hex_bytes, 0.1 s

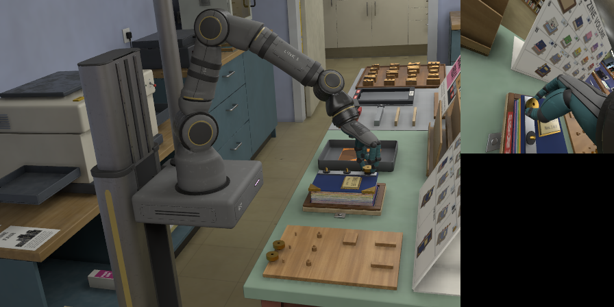R 277 517 1246, 1 100 2, 58 1 -82, 9, tips 13 24 104, 13 55 106, 5 38 53. Base. Camera 588, -3 34 94, 99 10 0

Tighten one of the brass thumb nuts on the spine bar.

8038027FB80780788FFFF800800800800800800800800800800800800
